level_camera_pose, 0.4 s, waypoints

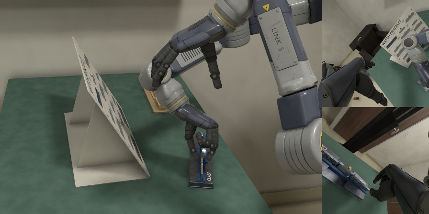R 127 597 951, 7 93 -36, 99 -11 -10, 7, tips 15 31 124, 16 62 125, 7 43 74, -10 40 66, -21 39 60. L 65 334 811, 0 100 0, 99 0 -16, 96, tips 15 12 123, 21 -106 124, 4 -106 125, -13 -107 122, -28 -104 102. Base. Camera 676, 1 44 90, 100 -3 0
R532649488507593464599489490007t500500500i500500500m500500500r500500500l500500500 L516584453500600500599500484096t500500500i500500500m500500500r500500500l500500500 B500500500

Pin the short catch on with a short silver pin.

R532648488507593464599489490007i499501500m500500499
